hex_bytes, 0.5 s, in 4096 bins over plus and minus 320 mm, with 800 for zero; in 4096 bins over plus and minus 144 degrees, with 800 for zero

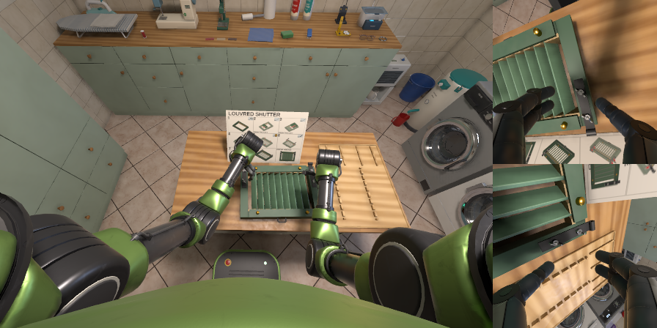R 360 830 411, 28 84 48, 9 -52 85, 60, tips 0 -39 145, 12 38 146, -12 37 146. L -16 829 407, 14 96 -22, -92 21 33, 61, tips 0 40 145, 12 -37 147, -12 -38 147. Base. Camera 965, 0 87 49, 100 0 0

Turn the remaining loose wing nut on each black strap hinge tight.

7D77977777EC7F97FB8618008008008008008008008008008A37C07E47FE7D682284C800800800800800800800800800800800800
